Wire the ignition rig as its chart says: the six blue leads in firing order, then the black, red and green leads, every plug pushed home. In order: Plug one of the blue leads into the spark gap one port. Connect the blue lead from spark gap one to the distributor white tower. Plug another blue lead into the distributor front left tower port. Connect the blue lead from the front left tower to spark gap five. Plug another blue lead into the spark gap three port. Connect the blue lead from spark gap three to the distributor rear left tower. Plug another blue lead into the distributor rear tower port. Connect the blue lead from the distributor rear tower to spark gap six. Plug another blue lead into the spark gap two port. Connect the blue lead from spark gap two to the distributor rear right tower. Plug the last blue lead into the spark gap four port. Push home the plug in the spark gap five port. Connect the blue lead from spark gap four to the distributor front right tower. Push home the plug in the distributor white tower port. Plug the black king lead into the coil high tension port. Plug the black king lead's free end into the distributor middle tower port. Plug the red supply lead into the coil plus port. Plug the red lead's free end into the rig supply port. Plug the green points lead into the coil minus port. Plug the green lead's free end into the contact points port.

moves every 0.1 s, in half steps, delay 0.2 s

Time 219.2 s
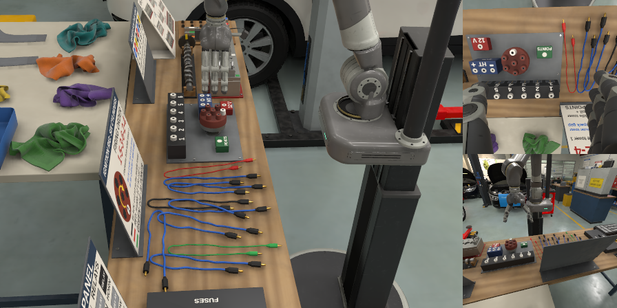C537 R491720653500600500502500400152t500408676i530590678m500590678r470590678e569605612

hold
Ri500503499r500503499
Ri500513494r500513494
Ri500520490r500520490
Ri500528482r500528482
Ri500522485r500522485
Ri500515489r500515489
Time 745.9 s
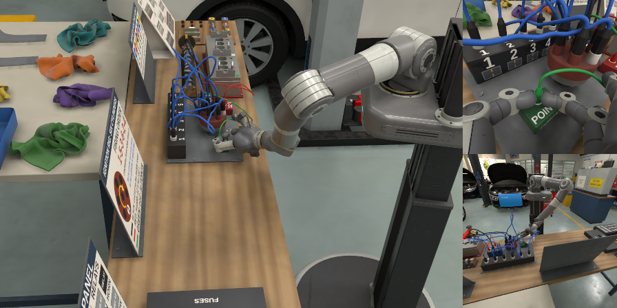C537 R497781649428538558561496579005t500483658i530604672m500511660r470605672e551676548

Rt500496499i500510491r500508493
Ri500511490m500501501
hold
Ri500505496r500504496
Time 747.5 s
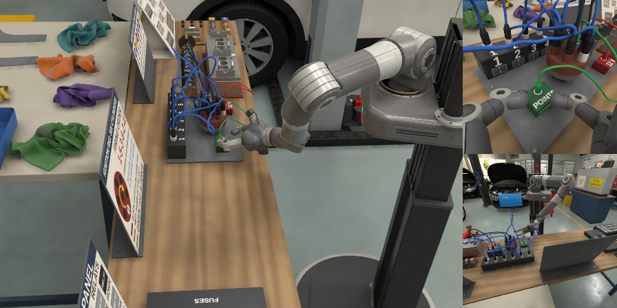C537 R505774642428541557561498579029t500473658i530624658m500525660r470622660e554667544

R537452470492500493500e531422491
R537452470494500492500
R532458475495500494500
R523470483496500495500
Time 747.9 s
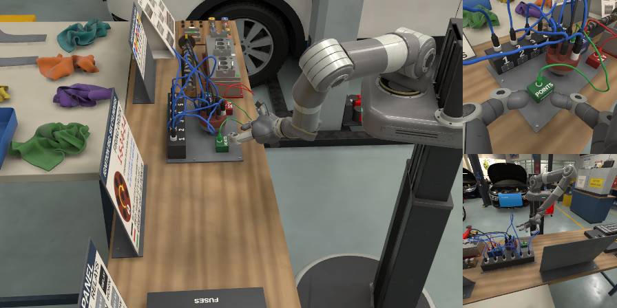C537 R513764636430547554561500579029t500473658i530624658m500525660r470622660e560650542

R513482490
R505492496499500498500
hold
hold
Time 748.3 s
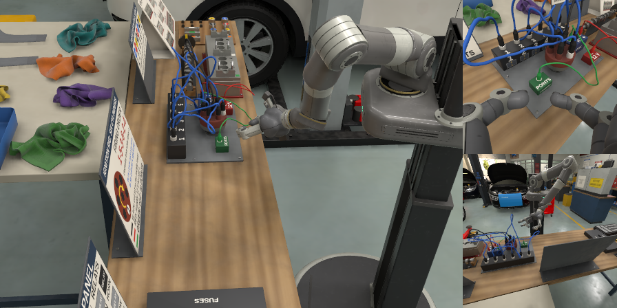C537 R519757632432552552561500579029t500473658i530624658m500525660r470622660e565638542

hold
hold
hold
hold
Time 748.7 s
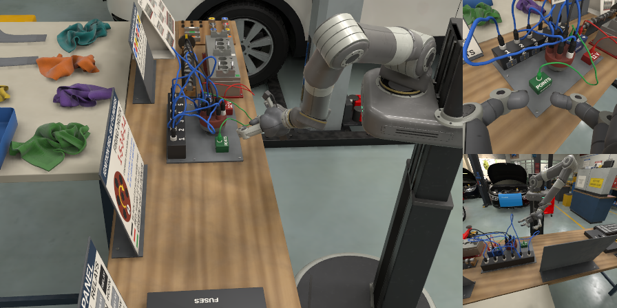C537 R519757631432552552561500579029t500473658i530624658m500525660r470622660e565637543

hold
hold
hold
hold
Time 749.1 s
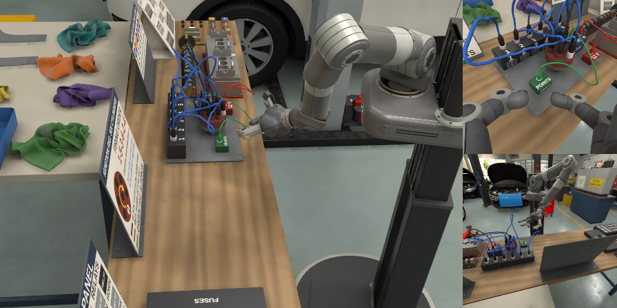C537 R519757631432552552561500579029t500473658i530624658m500525660r470622660e565637543

hold
hold
hold
hold
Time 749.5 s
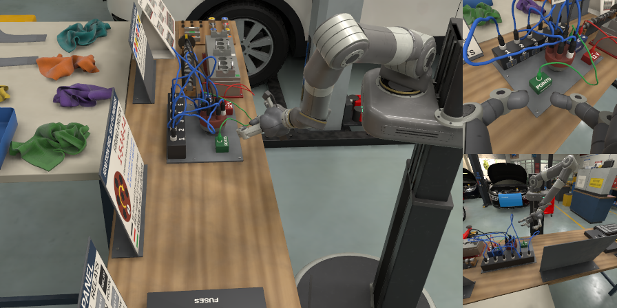C537 R519757631432552552561500579029t500473658i530624658m500525660r470622660e565637543

done
